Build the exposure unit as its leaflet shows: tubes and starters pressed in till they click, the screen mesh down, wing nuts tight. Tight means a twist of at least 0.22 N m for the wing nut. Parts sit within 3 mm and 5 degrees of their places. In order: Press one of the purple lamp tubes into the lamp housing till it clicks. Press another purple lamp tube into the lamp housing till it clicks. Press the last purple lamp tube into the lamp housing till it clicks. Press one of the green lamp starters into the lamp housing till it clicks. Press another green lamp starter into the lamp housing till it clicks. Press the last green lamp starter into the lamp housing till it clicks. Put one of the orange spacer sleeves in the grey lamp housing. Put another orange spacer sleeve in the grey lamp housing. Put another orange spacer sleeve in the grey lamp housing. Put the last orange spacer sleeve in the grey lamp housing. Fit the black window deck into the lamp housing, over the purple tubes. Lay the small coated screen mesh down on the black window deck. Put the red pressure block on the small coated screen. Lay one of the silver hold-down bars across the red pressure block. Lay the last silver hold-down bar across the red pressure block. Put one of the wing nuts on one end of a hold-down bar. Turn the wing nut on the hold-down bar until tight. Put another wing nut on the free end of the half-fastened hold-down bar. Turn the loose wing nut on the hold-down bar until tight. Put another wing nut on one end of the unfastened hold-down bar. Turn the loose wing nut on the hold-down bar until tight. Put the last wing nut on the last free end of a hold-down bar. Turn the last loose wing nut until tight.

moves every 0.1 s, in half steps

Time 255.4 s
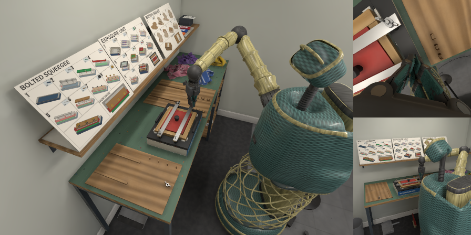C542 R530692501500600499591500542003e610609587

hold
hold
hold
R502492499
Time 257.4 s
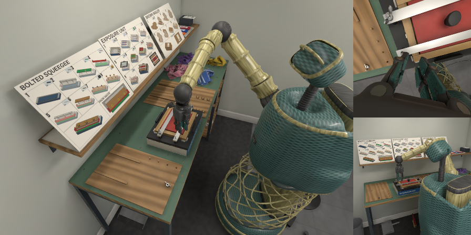C542 R509682431501600500580499560028e565587530

R471504396499490503500e449508411
R468504395498490501500e451510410
R468506395498490501500e455514409
R470506394498490501500e459516409
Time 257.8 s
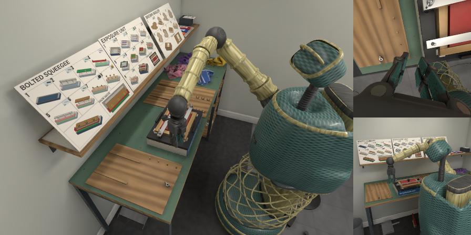C542 R502683408501600500575499566028e554589510

R470504394499490503500e463520407
R469508397499490503500e464524406
R470518399498488501500e465530408
R471534405498490501500e465536412
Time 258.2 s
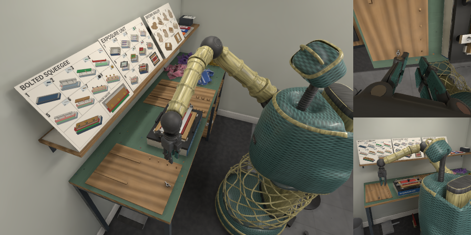C542 R496685385501600500569499572028e546595489

R477558422499492503500e466544423
R483578444499494503500e471546441
R489584470e475542463
R495576489e479536481
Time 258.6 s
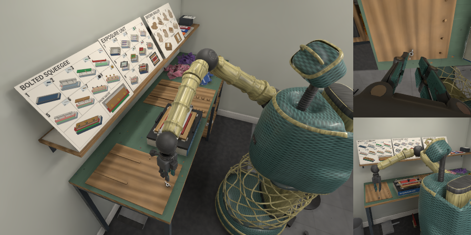C542 R492700372501600500566499575028e539604475

R499558498e486526494
R501538502e491516496
R501526502e495510498
R500518500
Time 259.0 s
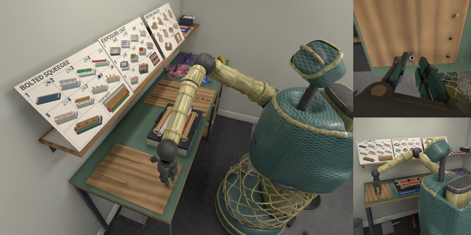C542 R492710372500600500566500575028e537609474

R500510500
R500506500
hold
hold
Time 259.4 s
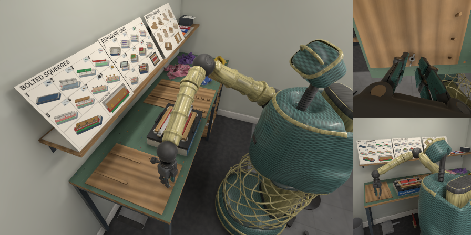C542 R492712372500600500566500575028e537609474

R500500500
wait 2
R498516501
R498532501
R500536500e490518494
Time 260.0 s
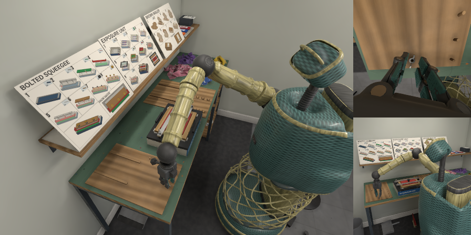C542 R491715372500600500566500575028e536611473

R500530500e489518496
R500522500e494512496
R500514500e496508497
R502508499
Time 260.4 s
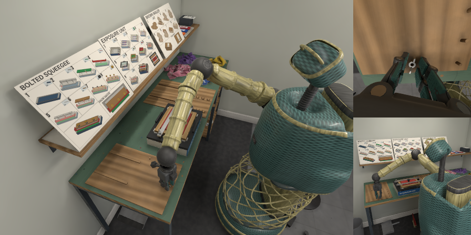C542 R491721372500600500566500575028e534614472

R500506500
R500504500
R500502500
R500500500500500500472
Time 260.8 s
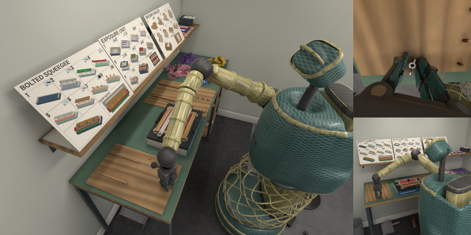C542 R491722372500600500566500575028e534614472

hold
hold
hold
hold
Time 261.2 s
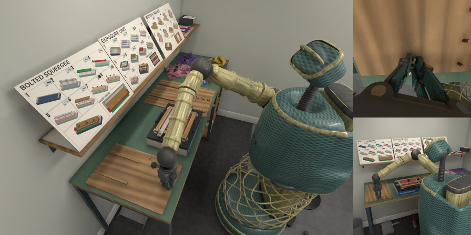C542 R491722372500600500566500575012e534614472

hold
R501484502
R502466508500498500500
R507454532500490500500e510476538
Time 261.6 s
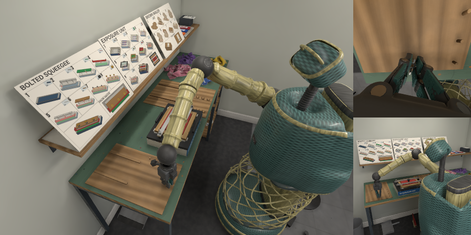C542 R491718373500600500566500575012e535612473

R512450556500482500500e512474565
R514448578500478500500e517472583
R516446586501474497500e521472592
R517444588501472497500e525476595
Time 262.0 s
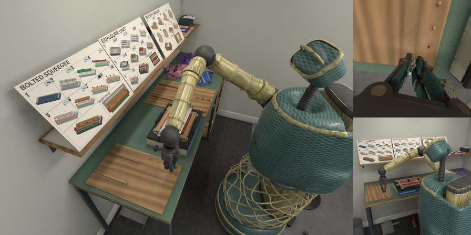C542 R495705391500600499550501587012e539605491

R516444590502472499500e528478596
R516446590502472499500e531480594
R516446590502472499500e535484592
R515444589501472497500e537488593
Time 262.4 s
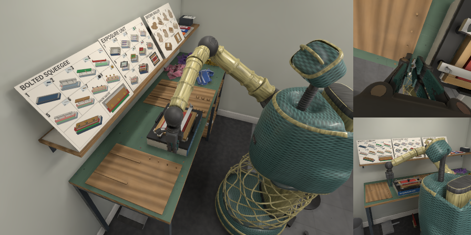C542 R499693410499600499530501595012e546601512

R517446588501474497500e539492592
R515454580502476499500e537494578
R512462565502478499500e532498564
R508482547502484499500
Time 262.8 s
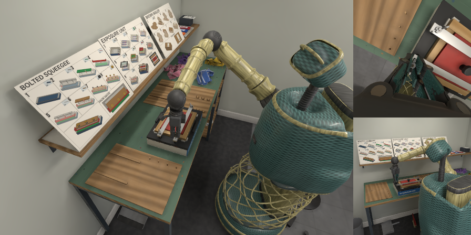C542 R502684427499600499513501599012e555600530

R504504531502490499500
R504514516
R501514506
R501510502
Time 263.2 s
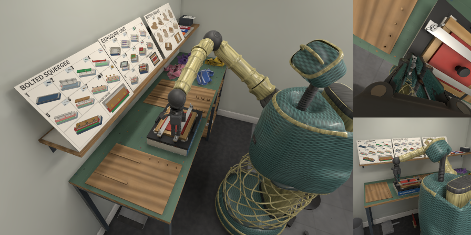C542 R502686430500600500511500599012e556600534

R500508500
hold
R500502500
hold
hold
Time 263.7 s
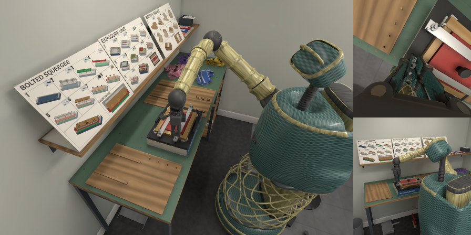C542 R502687430500600500511500599012e556601534

R502510499
R502518499499498498500e493514504
R500520500e491516504
R500518500e494510501
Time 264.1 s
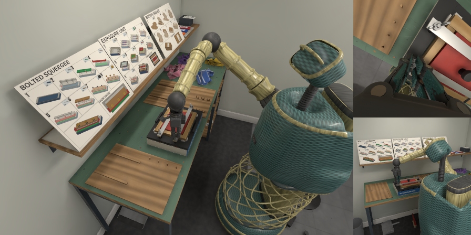C542 R502691430501600499510501600012e554603534

R502518499e495506498
R502518499500506500500e496504497
R500512500500534500500e503490492
R500504500500564500500e510474484
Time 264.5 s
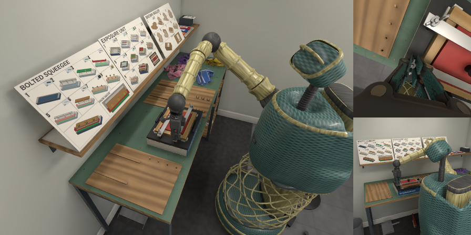C542 R502694430501600499527501596012e554603533

R500504500500576500500e513468480
R500504500502572499500
R500504500502546499500e506480486
hold
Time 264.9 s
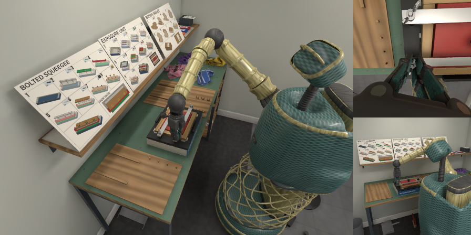C542 R503694430501600499563500577012e557596530

hold
hold
R500504500500500500534
hold
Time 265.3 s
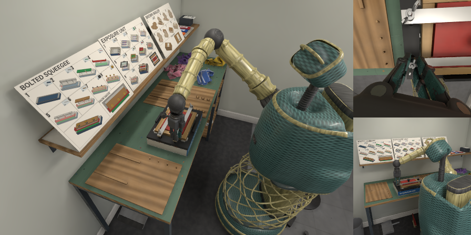C542 R503694430501600499564500577028e557597530

hold
hold
R511492481
R530484452
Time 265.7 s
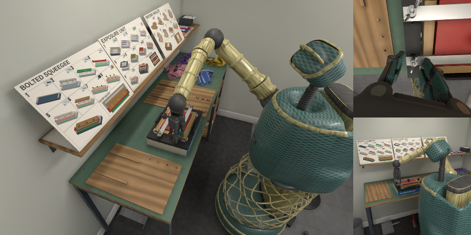C542 R504693428501600499564500577046e556596529

R528482435e492482453
R506488437e482496451
R475500459e479508462
R449502487e479516479
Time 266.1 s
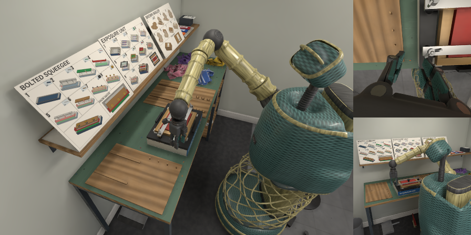C542 R503691417501600500564500577046e554594519

R436500514e484522499
R431502541e489524519
R440502559e498522532
R461500564e507514541
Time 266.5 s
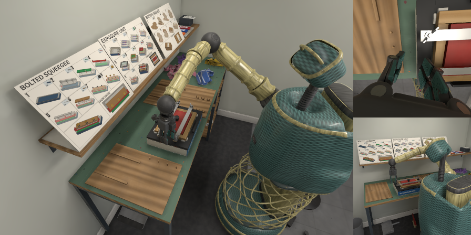C542 R490692426501600499564500576046e551599522

R494500555501500502500e516504541
R523500538e522492536
R548500512e522486522
R566500485e518480505
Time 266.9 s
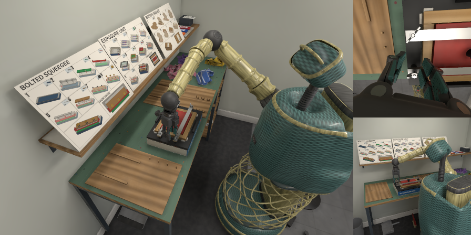C542 R496692432500600499565501576045e555598529

R569498459e508478485
R564498439e498478465
R539498436e491484455
R510500444e484496454
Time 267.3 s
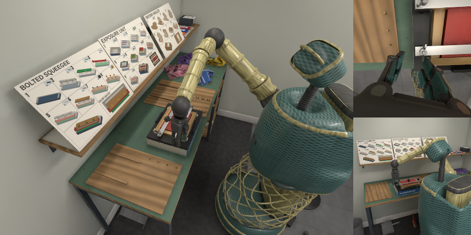C542 R507692420500600500564500577046e556594523

R477500462e479508466
R451502486e478518482
R434502515e482522500
R428502540e489524519
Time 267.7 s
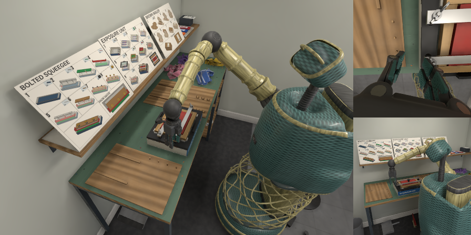C542 R496692419501600500565500576046e551596518

R439500557e499522534
R463500565e508516543
R494500555
R523500538
